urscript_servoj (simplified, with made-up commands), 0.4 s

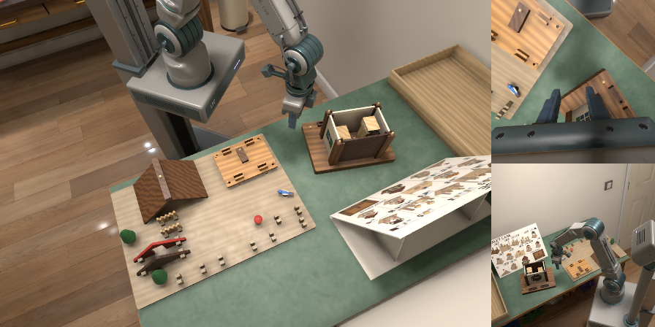R joints 12 18 -2 120 2 41 -15, 466 -101 155, 1 1 -100, 1 100 1, 38. Torso joints 555. Base. Camera 583 -628 841, -24 43 -87, 92 39 -6
servoj([0.2143, 0.3205, -0.0407, 2.0915, 0.0328, 0.7228, -0.2640])
rq_move(167)
set_torso([0.555])
set_base([0.000, 0.000, 0.0000])

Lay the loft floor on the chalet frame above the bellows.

servoj([0.3140, 0.2752, -0.1921, 2.3156, 0.1136, 0.5510, -0.0403])
set_base([0.000, 0.000, 0.0002])
